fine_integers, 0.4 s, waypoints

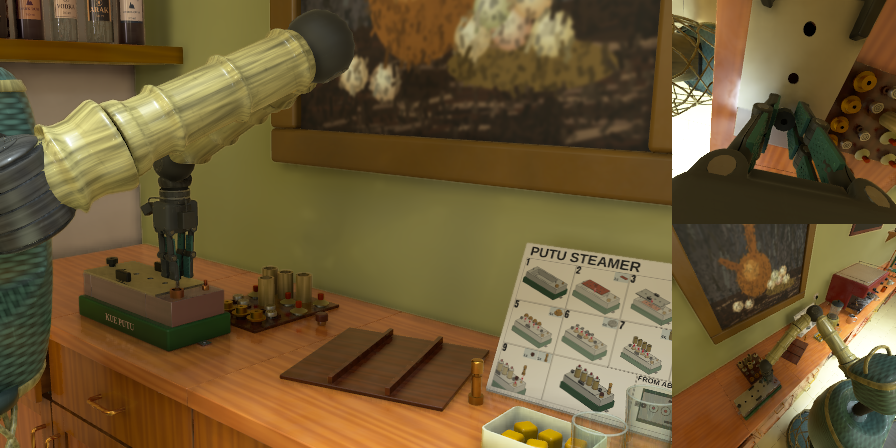R 548 124 145, 0 0 -100, 100 2 0, 22. Base. Camera -324 -1175 536, 71 68 -19, 69 -72 1
54793,12431,14540,-21948,-22433,51,2217,0,0,0

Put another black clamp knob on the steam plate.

54744,12521,14011,-21949,-22433,43,1774,3,0,-5
